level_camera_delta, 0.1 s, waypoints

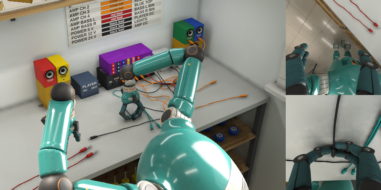R -30 1230 1623, 9 98 -15, 84 1 54, 7, tips 0 -13 130, 12 12 130, -12 11 131. L -233 974 1096, 0 100 0, 28 0 96, 126, tips 0 75 145, 12 -74 147, -12 -74 147. Base. Camera 1231, 1 56 83, 100 -2 0

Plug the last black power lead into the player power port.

R500501500500500500499t500501499i500497501m500498499 L500500501 B500500500
